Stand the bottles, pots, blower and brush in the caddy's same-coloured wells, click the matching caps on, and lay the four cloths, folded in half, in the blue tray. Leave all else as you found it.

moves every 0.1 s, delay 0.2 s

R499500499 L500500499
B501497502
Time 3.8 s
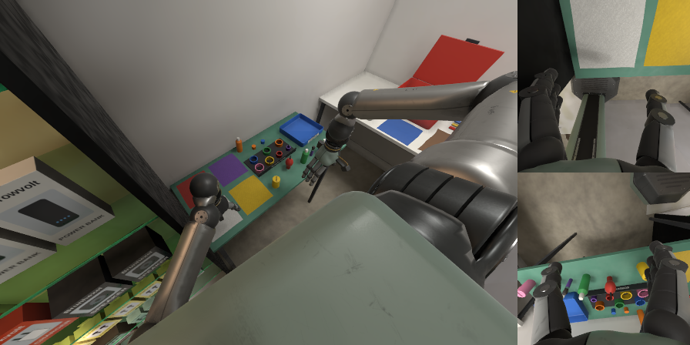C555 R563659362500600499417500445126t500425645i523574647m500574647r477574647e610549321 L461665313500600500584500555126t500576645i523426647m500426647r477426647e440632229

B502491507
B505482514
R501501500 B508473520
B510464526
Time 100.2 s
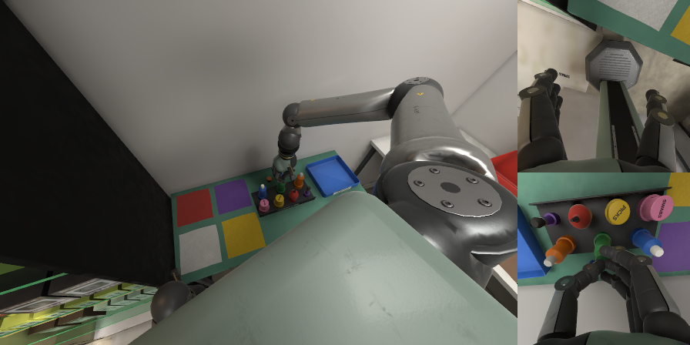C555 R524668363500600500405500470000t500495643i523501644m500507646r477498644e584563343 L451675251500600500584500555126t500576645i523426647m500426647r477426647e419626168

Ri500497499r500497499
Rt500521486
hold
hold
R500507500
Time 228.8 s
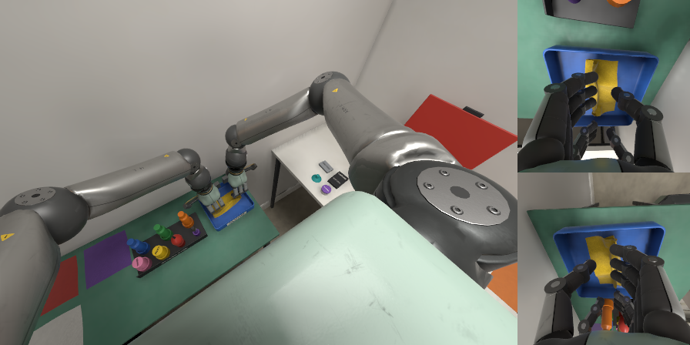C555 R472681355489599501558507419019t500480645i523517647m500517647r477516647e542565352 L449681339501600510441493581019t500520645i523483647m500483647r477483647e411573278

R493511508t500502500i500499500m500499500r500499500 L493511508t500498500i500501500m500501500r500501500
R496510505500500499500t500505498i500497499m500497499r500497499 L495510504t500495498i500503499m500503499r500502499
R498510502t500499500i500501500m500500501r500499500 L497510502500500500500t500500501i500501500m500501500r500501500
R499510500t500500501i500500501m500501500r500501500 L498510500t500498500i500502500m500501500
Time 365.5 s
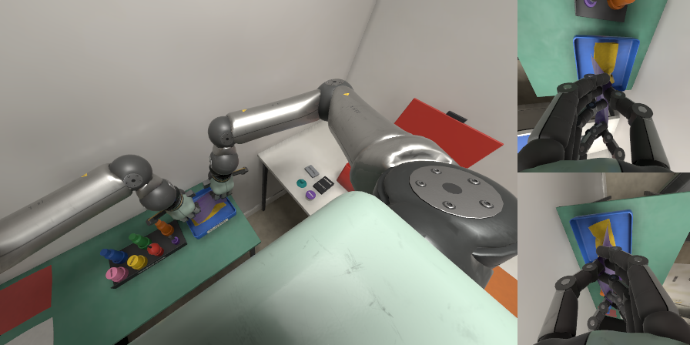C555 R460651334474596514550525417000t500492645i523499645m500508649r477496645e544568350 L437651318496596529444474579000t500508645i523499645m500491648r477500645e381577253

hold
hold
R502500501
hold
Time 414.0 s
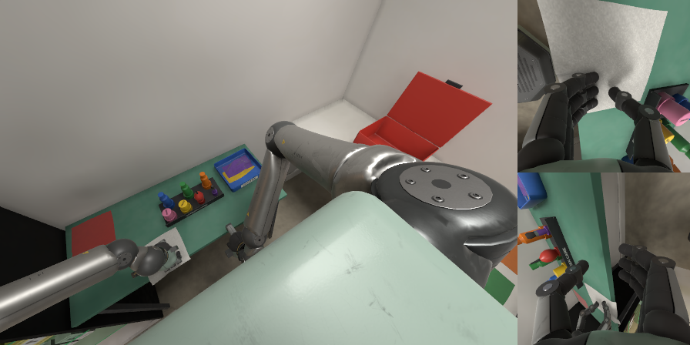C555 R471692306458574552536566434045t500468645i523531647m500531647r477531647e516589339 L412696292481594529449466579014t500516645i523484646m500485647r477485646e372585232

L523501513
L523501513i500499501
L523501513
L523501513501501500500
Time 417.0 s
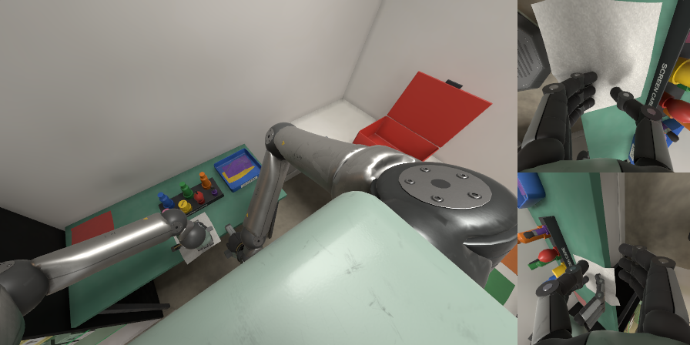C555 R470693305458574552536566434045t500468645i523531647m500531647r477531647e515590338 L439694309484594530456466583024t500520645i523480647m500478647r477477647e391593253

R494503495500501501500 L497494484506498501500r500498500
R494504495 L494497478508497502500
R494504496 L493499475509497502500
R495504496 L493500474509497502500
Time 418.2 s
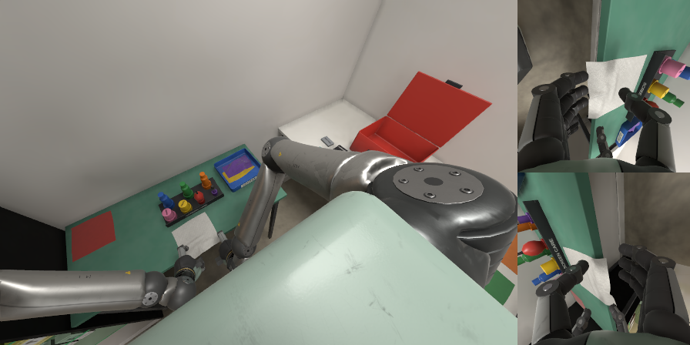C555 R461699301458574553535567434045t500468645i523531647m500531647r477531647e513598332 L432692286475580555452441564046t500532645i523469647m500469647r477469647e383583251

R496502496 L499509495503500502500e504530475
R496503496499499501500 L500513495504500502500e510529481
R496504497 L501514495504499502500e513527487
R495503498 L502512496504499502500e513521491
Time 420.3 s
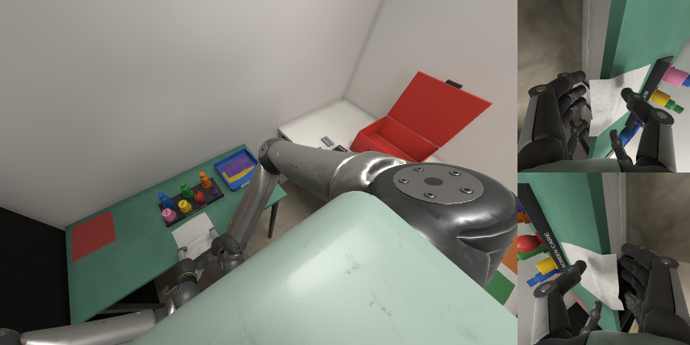C555 R453700305457574552535566434053t500464645i523534647m500534647r477535647e511597332 L429701289470574560453434558053t500536645i523465647m500466647r477465647e385606227

R499499502 L500499503e500503491
R500498501 L500497500e500502492
R501495500t500502500i500498500m500498500r500498500 L500495499t500498500i500502500m500502500r500502500e499501493
R502494498i500499500m500499500r500499500 L502494498i500501500m500501500r500501500e499500496
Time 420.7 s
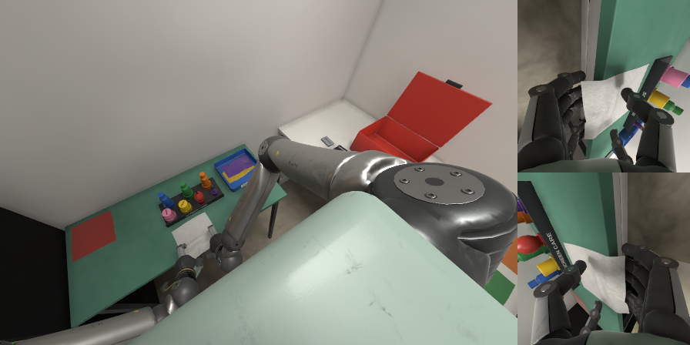C555 R451700307457574552535566434053t500464645i523534647m500534647r477535647e511596332 L427701291470574560453434558053t500536645i523465647m500466647r477465647e384607223

R502495497t500506499i500497499m500497499r500497499 L504493497t500495500i500503500m500503500r500503500e499500499
R502495496t500502500i500497500m500497500r500497500 L504493496t500498500i500503500e500500499
R503495496t500505500i500495500m500495500r500495500 L504494495t500495500i500505500m500505500r500505500e501502497
R503496497t500504500 L504495495t500495500i500505500m500505500r500505500e502503495
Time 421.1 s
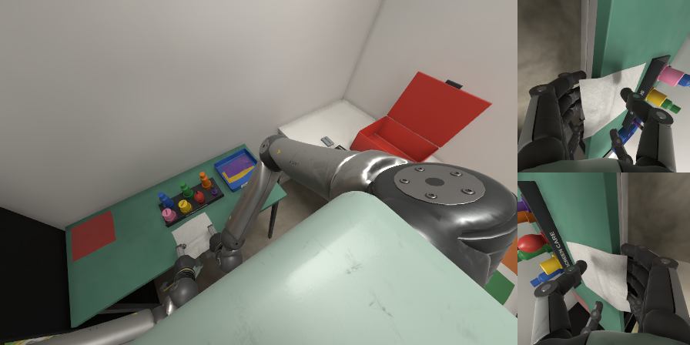C555 R451699307457574552535566434051t500465645i523534647m500534647r477534647e512596333 L428699291470574560453434558051t500535645i523466647m500466647r477466647e384607221

R502497498t500504500i500495500m500495500r500496500 L504497495i500505500m500505500r500505500e502504495
R502498498t500504500i500495500m500495500r500495500 L503499496t500495500i500505500m500505500r500505500e502503497
R502500497t500504500i500495500m500495500 L503501496t500495500i500505500m500505500r500505500e502503499
R502501497t500504500i500495500m500495500r500496500 L503501498t500495500i500505500m500505500r500505500e503503497
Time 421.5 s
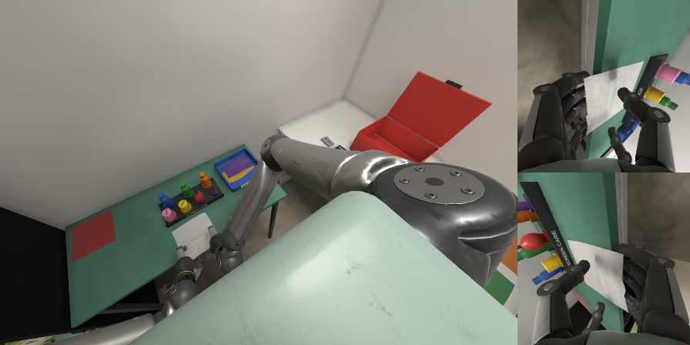C555 R452697305457574552535566434041t500470645i523528647m500529647r477529646e513596334 L429697289470574560453434558040t500530645i523471647m500472647r477471647e384608220

R502502497t500504500i500495500m500495500r500496500 L503501498t500495500i500505500m500505500r500505500e503504495
R502502498t500504500i500495500m500495500r500496500 L502501497t500495500i500505500m500505500r500505500e502503496
R502502498t500504500i500495500m500495500r500496500 L502502497t500495500i500505500m500505500r500505500e501502498
R501501498t500504500i500495500m500495500r500496500 L502501498t500495500i500505500m500505500r500505500e502502500
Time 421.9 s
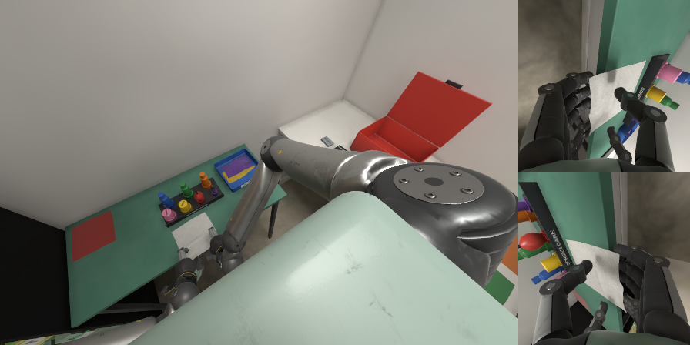C555 R453697305457574552535566434032t500474645i523523646m500524646r477525646e512597333 L430697288470574560453434558031t500525645i523476647m500476647r477476647e386610219

R502501497t500505500i500495500m500495500r500494500 L503501498t500495500i500505500m500505500r500505500
R502501497i500495500m500495500r500496500 L503501497t500495500i500505500m500505500r500505500
R502502497t500504500i500495500m500495500r500496500 L503501497t500495500i500506500m500505500r500505500
R502502497t500504500i500495500m500495500r500496500 L503501498t500495500i500506500m500505500r500505500
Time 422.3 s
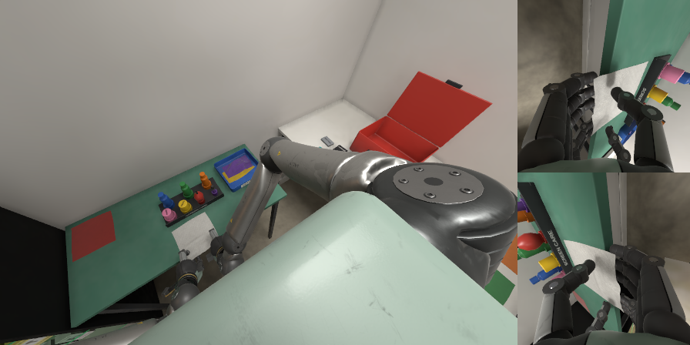C555 R453698304457574552535566434021t500478644i523517646m500517647r477520646e512597332 L430698287470574560453434558019t500520645i523483647m500483647r477482647e386610218

R502501497t500504500i500495500m500495500r500496500 L503501498t500495500i500506500m500505500r500505500
R501501498t500504500i500495500m500495500r500496500 L502501498t500495500i500506500m500505500r500505500
R501501499t500504500i500495500m500495500r500496500 L502501498t500495500i500506500m500505500r500505500e502503494
Rt500504500i500495500m500495500r500496500 Lt500495500i500506500m500505500r500505500e502503493
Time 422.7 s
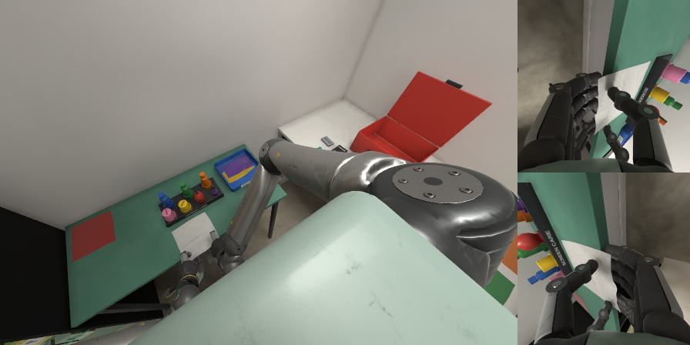C555 R454699303457574552535566434013t500482644i523512647m500512647r477515646e511598332 L431699286470574560453434558010t500515645i523488647m500487647r477487647e387611219

Rt500504500i500495500m500495500r500496500 Lt500495500i500506500m500506500r500505500
Rt500504500i500495500m500495500r500495500 Lt500495500i500506500m500506500r500505500
R501500499t500504500i500495500m500495500r500495500 Lt500494500m500507500r500506500
Rt500504500i500495500m500495500r500495500 Lt500495499
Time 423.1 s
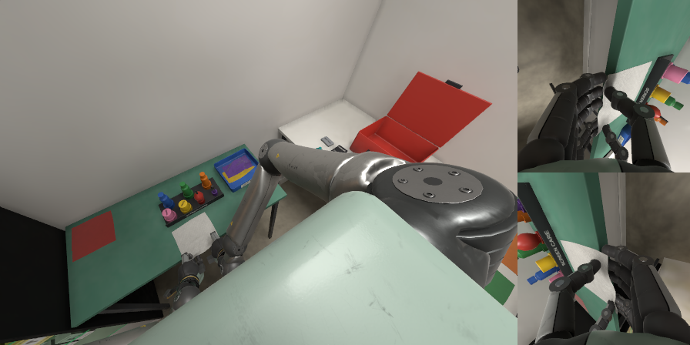C555 R454700302457574552535566434002t500487644i523506647m500506647r477510646e511598332 L431700286470574560453434558000t500510645i523495647m500493647r477493647e388612217

Rt500505500r500495500 Lt500494497i500503499m500506497r500502499
Rt500506500r500495500 Lt500489495i500504498m500509496r500504498
Rt500502499r500495500 Lt500487494i500505497m500510495r500504498
Rt500505498i500498499m500493497r500499499 Li500504498
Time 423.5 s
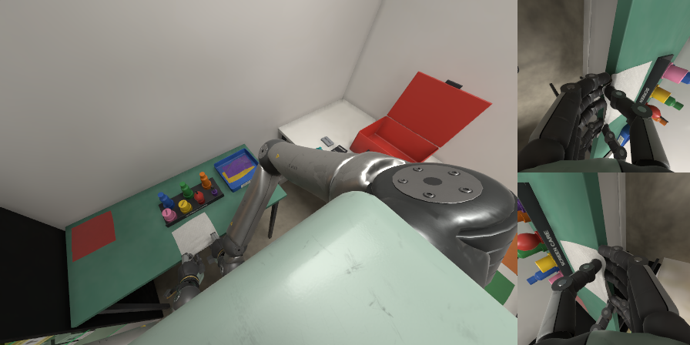C555 R454700302457574552535566434000t500488646i523501647m500505648r477505647e511598331 L431700286470574560453434558000t500510647i523500647m500493649r477498647e388612217

Rt500509496i500496498m500492496r500498498
R501499500t500512495i500495498m500490496r500497498
Rt500511495i500497498m500491496r500498499
Rt500508497i500498499m500492497r500499500
hold
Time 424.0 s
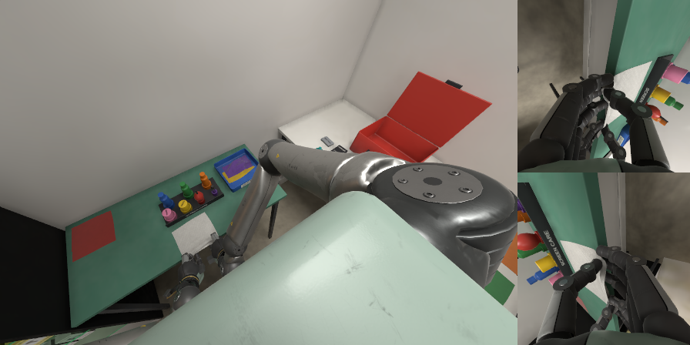C555 R454700302457574552535566434000t500489646i523499646m500505649r477500645e511598331 L431700286470574560453434558000t500508646i523505645m500492649r477502645e388612217

hold
R500496502499500499500 L500496501499501499500
R499492503497500498500 L499492504497501498500
R498488506496500498500 L497488507496500497500
R497485508495499498500 L497486508495501496500
R496484509494499497500 L497484509494501496500
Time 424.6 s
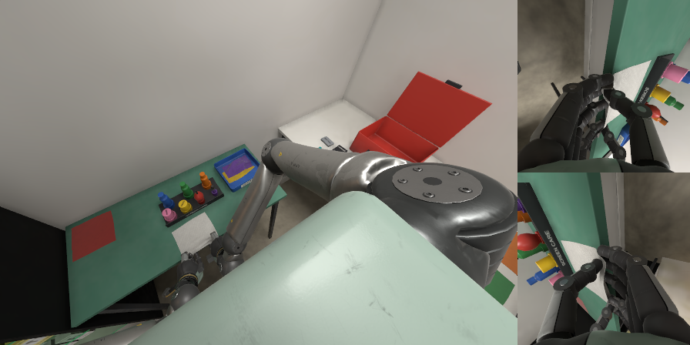C555 R453698303458576550536564432000t500490646i523501647m500506649r477500645e514598333 L431698287472576559453436560000t500508646i523505645m500492649r477502645e386610216

R497484507494499496500t500508496m500491496 L497484509494501495500
R498483507494499497500t500509496 L497483509495501495500
R498483507494499497500t500510496i500498500m500490496 L498484507495501496500
R497483509494499497500i500498499r500499499 L498483508494501496500
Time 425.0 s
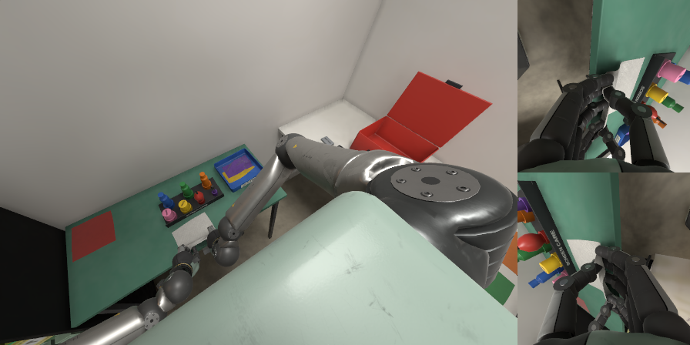C555 R452693305461581544539557428000t500490646i523497645m500506649r477500645e525598337 L430693290476581554450442565000t500508646i523505645m500492649r477502645e381607208

R498482509495499497500 L498482509495502496500
R498479511495499498500 L497479511495502497500
R498477512495500498500 L498477513495501497500
R498476513495500497500 L498476513495501497500
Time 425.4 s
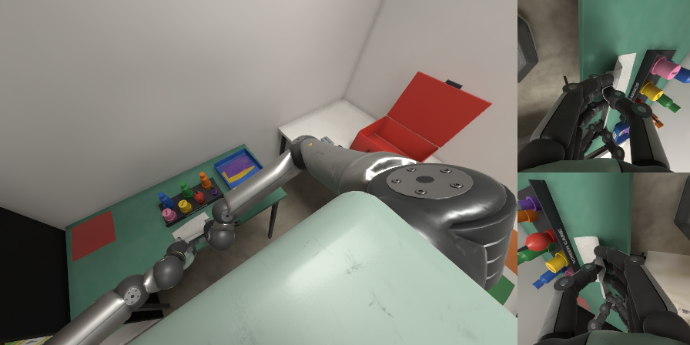C555 R451685309465587535543548423000t500491645i523496645m500506649r477500645e533601337 L428685295483587547447452570000t500508646i523505645m500492649r477502645e384610200

R499477512495499497500 L498477512495501497500e529523526
R499477512496499497500 L498478512495501497500e512507539
R499480511496500497500 L499480512496501497500e485483548
R499482510496500498500m500489495e495484510 L499482511496501497500e466462549
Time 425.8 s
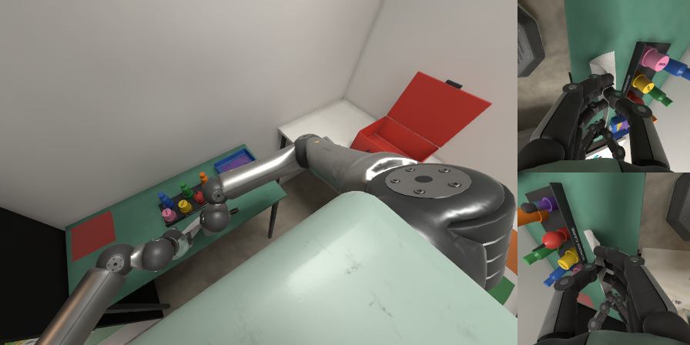C555 R450675315468591527545540420000t500491645i523495644m500506649r477499644e535599338 L427675300488590541446459574000t500508646i523505645m500492649r477502645e395620205

R500482510496499498500e496475514 L498482510495500498500e464453548
R503478513496499498500e498466518 L502479513495500498500e472450548
R508477516496499498500e502461519 L507477516496501497500e482453546
R513478518497500498500e508460518 L512477518496501498500e491459543
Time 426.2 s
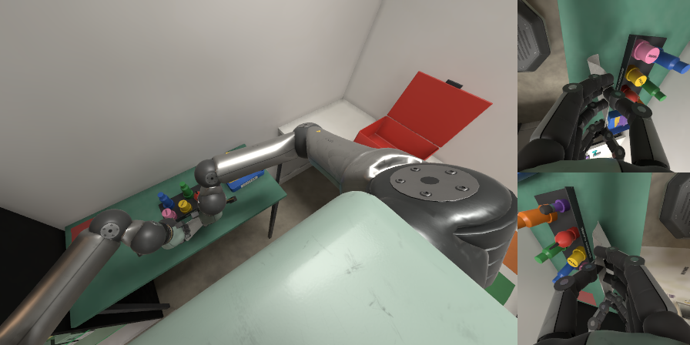C555 R449667319471593521547534419000t500491645i523495644m500506649r477499644e533591342 L427667305493593536445466576000t500508646i523505645m500492649r477502645e385607224

R515480518498500498500e513466514 L515480518e499467539
R515482517498500499500e516474510 L515482517498500499500e503472533
R514485515498499499500e516477508 L514484515498500499500e504476528
R511488512e512480506 L512487512e504479522
